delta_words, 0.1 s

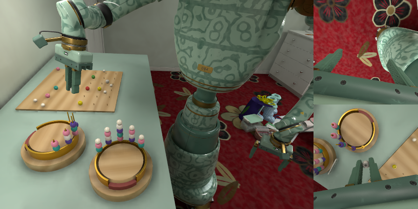R -239 296 481, -14 97 -20, -83 0 56, 17. L 541 627 505, 1 100 0, -85 1 53, 110. Base. Camera 1282, 5 57 82, 100 -8 0

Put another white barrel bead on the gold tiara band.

R right 12 down 2 near 51 ccw 6 close 17 L right 0 B500500500
